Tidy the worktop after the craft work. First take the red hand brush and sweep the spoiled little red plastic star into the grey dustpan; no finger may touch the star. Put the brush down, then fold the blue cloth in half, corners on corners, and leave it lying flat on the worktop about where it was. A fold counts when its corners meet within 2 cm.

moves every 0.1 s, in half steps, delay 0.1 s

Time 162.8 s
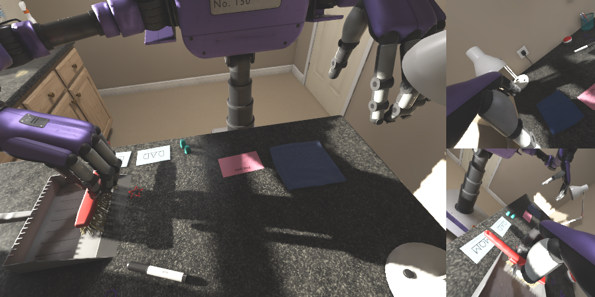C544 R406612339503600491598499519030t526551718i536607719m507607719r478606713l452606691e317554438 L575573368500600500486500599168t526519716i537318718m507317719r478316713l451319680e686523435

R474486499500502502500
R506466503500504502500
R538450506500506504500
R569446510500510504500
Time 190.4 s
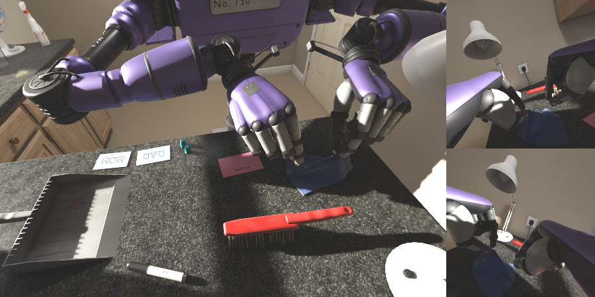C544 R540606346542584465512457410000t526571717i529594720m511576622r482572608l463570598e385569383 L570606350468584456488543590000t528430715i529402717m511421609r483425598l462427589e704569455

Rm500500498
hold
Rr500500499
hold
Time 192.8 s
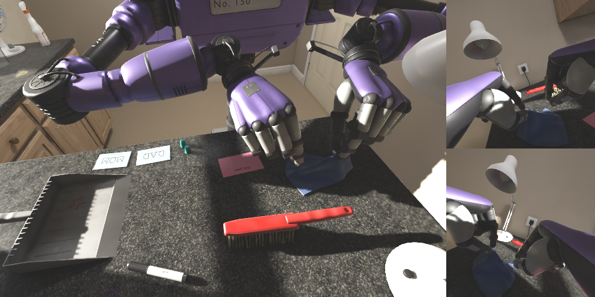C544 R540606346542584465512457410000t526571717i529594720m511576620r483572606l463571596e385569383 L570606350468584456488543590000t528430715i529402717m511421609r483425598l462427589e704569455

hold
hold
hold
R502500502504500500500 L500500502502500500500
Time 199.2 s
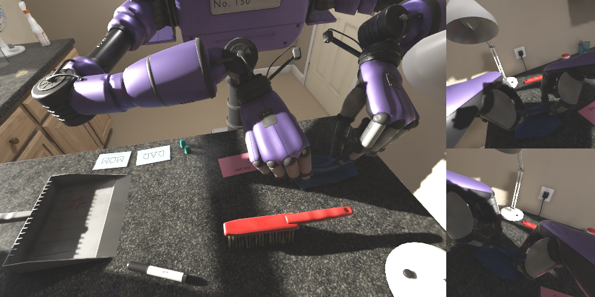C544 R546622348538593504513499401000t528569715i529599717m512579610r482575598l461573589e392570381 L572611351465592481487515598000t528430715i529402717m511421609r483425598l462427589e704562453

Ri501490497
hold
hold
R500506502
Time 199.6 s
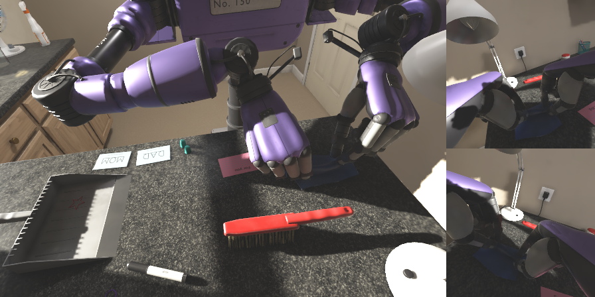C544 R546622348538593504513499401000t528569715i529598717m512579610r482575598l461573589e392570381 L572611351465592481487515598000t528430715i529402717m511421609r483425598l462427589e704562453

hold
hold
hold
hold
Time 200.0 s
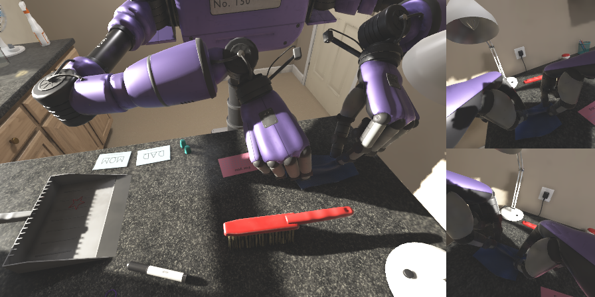C544 R546622348538593504513498401000t528569715i529598717m512579609r482575598l461573589e392570381 L572611351465592481487515598000t528430715i529402717m511421609r483425598l462427589e704562453

hold
hold
hold
hold
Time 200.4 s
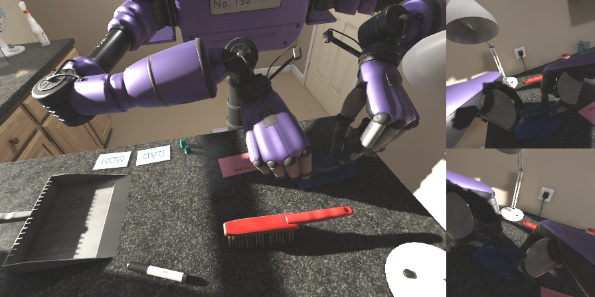C544 R546622348538593504513498401000t528569715i529598717m512579609r482575598l461573589e392570381 L572611351465592481487515598000t528430715i529402717m511421609r483425598l462427589e704562453

hold
hold
hold
hold
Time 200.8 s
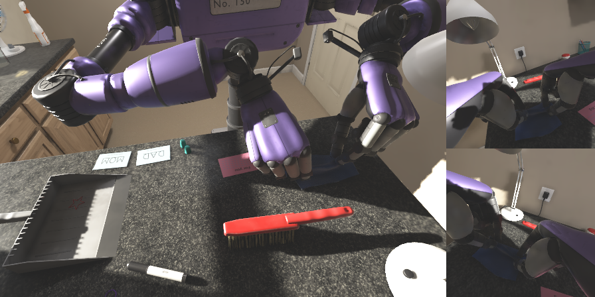C544 R546622348538593504513498401000t528569715i529598717m512579609r482575598l461573589e392570381 L572611351465592481487515598000t528430715i529402717m511421609r483425598l462427589e704562453

hold
hold
hold
hold
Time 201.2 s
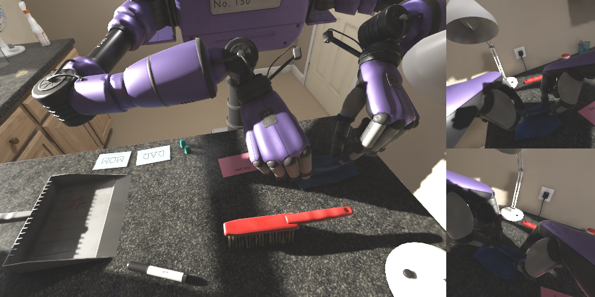C544 R546622348538593504513498401000t528569715i529598717m512579609r482575598l461573589e392570381 L572611351465592481487515598000t528430715i529402717m511421609r483425598l462427589e704562453

hold
hold
hold
hold
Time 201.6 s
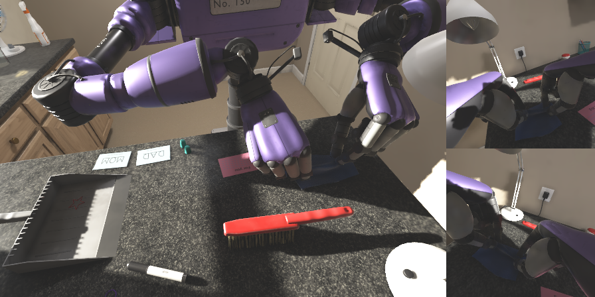C544 R546622348538593504513498401000t528569715i529598717m512579609r482575598l461573589e392570381 L572611351465592481487515598000t528430715i529402717m511421609r483425598l462427589e704562453

hold
hold
hold
hold
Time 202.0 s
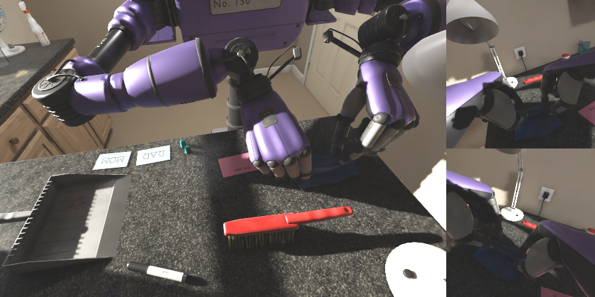C544 R546622348538593504513498401000t528569715i529598717m512579609r482575598l461573589e392570381 L572611351465592481487515598000t528430715i529402717m511421609r483425598l462427589e704562453

hold
hold
hold
hold
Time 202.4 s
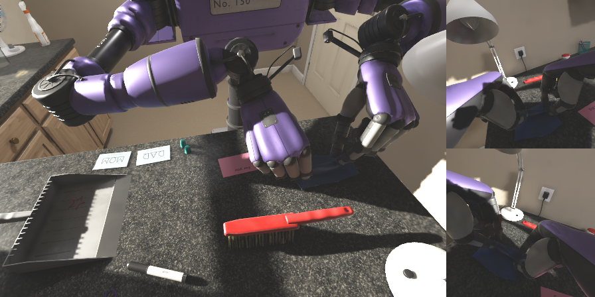C544 R546622348538593504513498401000t528569715i529598717m512579609r482575598l461573589e392570381 L572611351465592481487515598000t528430715i529402717m511421609r483425598l462427589e704562453

hold
R498488502492500499500 L492494497496500500500
R494470501484500500500 L485488492492500499500e488506483
R492456501480502498500 L487486490486500498500e486508484
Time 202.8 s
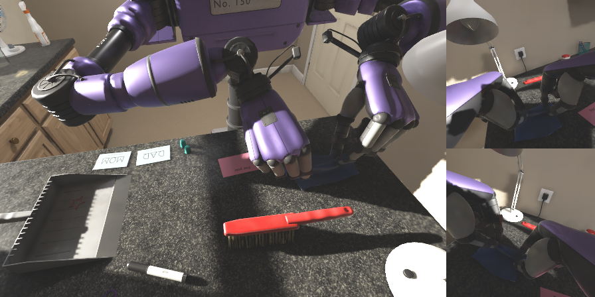C544 R546620348538593500513495401000t527569715i529599717m512579609r482575598l461573589e392570381 L571611350465591479487517598000t528430715i529402717m511421609r483425598l462427589e703563453

R492450501478502497500 L495484491480500496500e494516495
R494456497474500499500 L501486492474500497500e498526504
R499460492468498498500 L501488490472500497500
R499472490466500496500 L501490492472500497500
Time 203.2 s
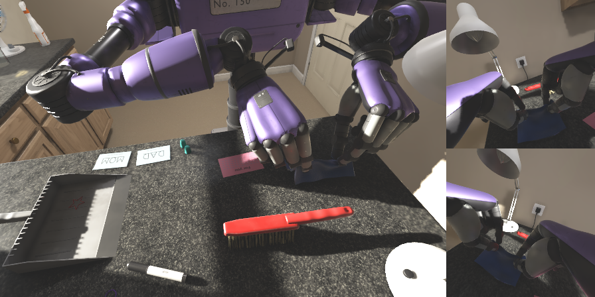C544 R544611345539590483512476404000t527570715i529599718m512579609r482575598l461573589e390567381 L570607346467588466488532594000t528430715i529402717m511421609r483425598l462427589e703564452

R501476488464500494500i502489496e495518506 L501486492472500499500t500491498
R501482488464500496500 L501488494476500499500
R504482486464500496500t500510497 L501490494478500497500
R501488490472500495500 L501492494482500498500t500491497i501511496
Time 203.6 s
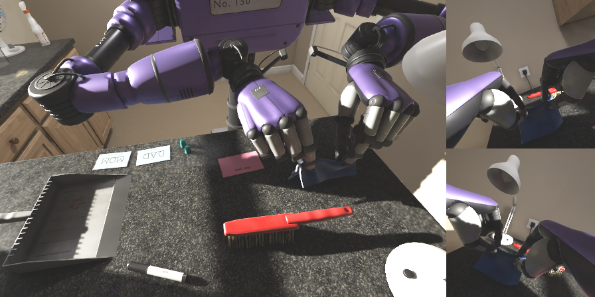C544 R544605341542582460512452413000t528570715i529599718m512579609r482575598l461573589e389569381 L570604343469581450489549586000t527429715i528402718m511421609r483425598l462427589e704570455

R501494494480500496500 L500496496488500499500
R500494496
R502498500
hold
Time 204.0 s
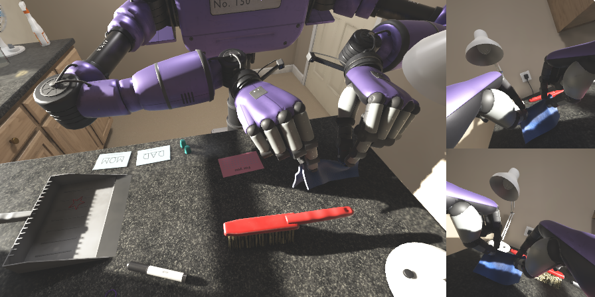C544 R545603338544575450510441420000t528571715i529599718m512579610r482575598l461573589e389574382 L571603342470577444490555583000t527429715i528402718m511421609r483425598l462427589e704574456

hold
hold
hold
hold
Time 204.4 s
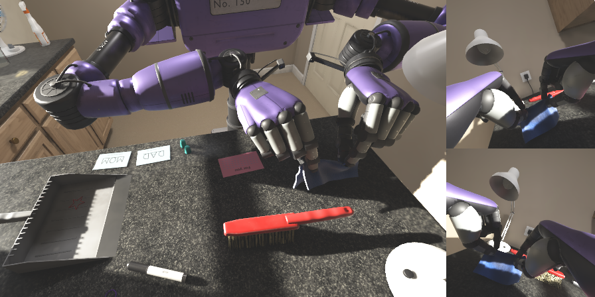C544 R545603338544575451510441420000t528571715i529599718m512579610r482575598l461573589e389574382 L571603342470577444490555583000t527429715i528402718m511421609r483425598l462427589e704574456

hold
hold
hold
hold
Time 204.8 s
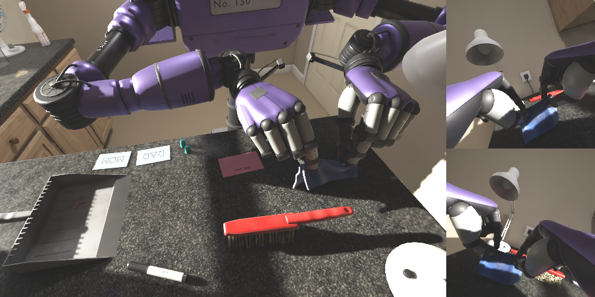C544 R545603338544575451510442420000t528571715i529599718m512579610r482575598l461573589e389574382 L571603342470577444490555583000t527429715i528402718m511421609r483425598l462427589e704574456

hold
hold
hold
hold
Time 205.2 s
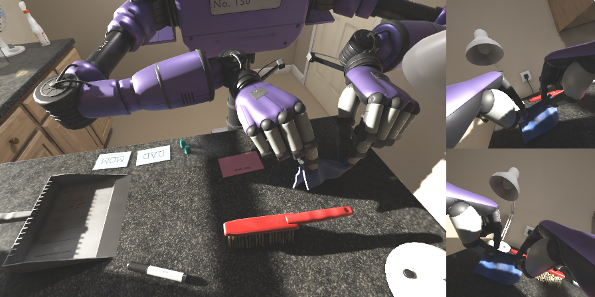C544 R545603338544575451510442420000t528571715i529599718m512579610r482575598l461573589e389574382 L571603342470577444490555583000t527429715i528402718m511421609r483425598l462427589e704574456

hold
hold
Li502511497
hold
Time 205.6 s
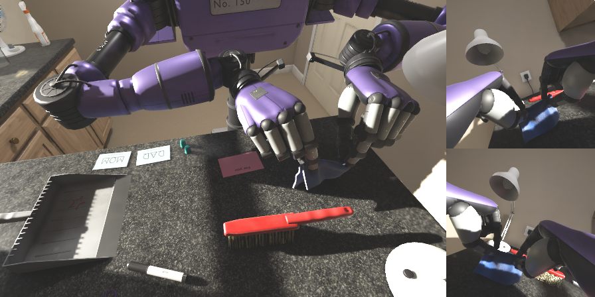C544 R545603338544575451510442420000t528571715i529599718m512579610r482575598l461573589e389574382 L571603342470577444490555583000t527429715i528402718m511421609r483425598l462427589e704574456

hold
Lt501490497i502511496
hold
hold
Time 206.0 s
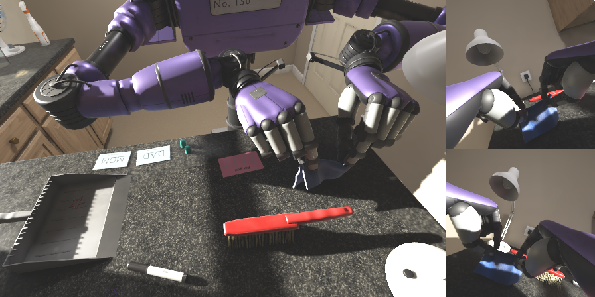C544 R545603338544575451510442420000t528571715i529599718m512579610r482575598l461573589e389574382 L571603342470577444490555583000t527430716i529402718m511421609r483425598l462427589e704574456

Li501511496
hold
hold
hold
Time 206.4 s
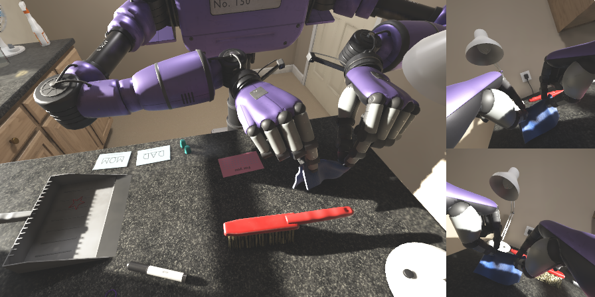C544 R545603338544575451510442420000t528571715i529599718m512579610r482575598l461573589e389574382 L571603342470577444490555583000t527430716i529402718m511421609r483425598l462427589e704574456

hold
hold
hold
hold
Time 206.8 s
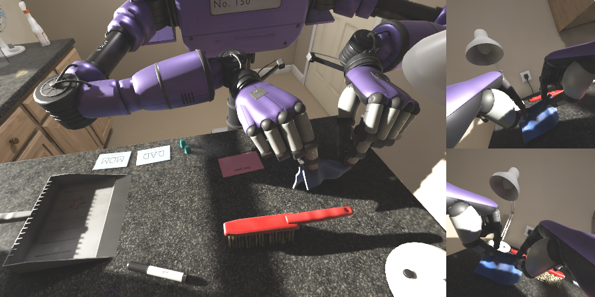C544 R545603338544575451510442420000t528571715i529599718m512579610r482575598l461573589e389574382 L571603342470577444490555583000t527430716i528402718m511421609r483425598l462427589e704574456

hold
hold
hold
hold
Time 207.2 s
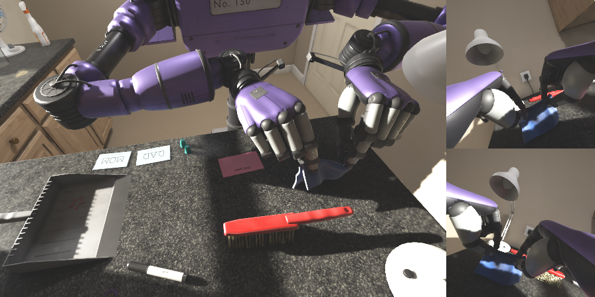C544 R545603338544575451510442420000t528571715i529599718m512579610r482575598l461573589e389574382 L571603342470577444490555583000t527430716i528402718m511421609r483425598l462427589e704574456

hold
hold
hold
hold
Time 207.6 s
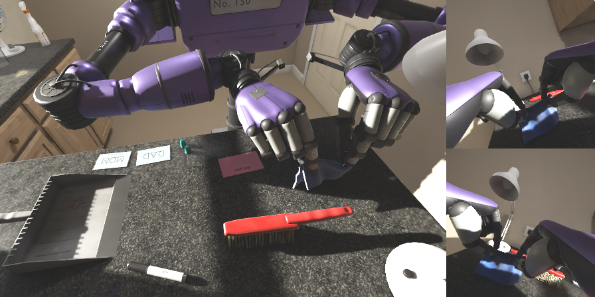C544 R545603338544575451510442420000t528571715i529599718m512579610r482575598l461573589e389574382 L571603342470577444490555583000t527430716i528402718m511421609r483425598l462427589e704574456

hold
hold
hold
hold
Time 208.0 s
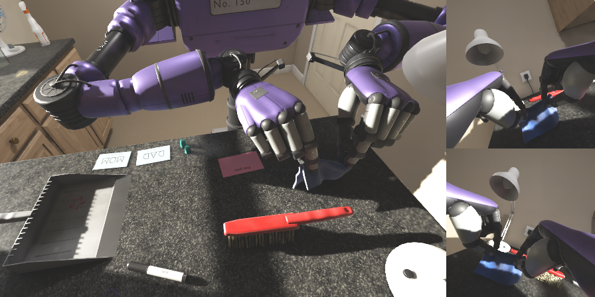C544 R545603338544575451510442420000t528571715i529599718m512579610r482575598l461573589e389574382 L571603342470577444490555583000t527430716i528402718m511421609r483425598l462427589e704574456

hold
hold
hold
hold
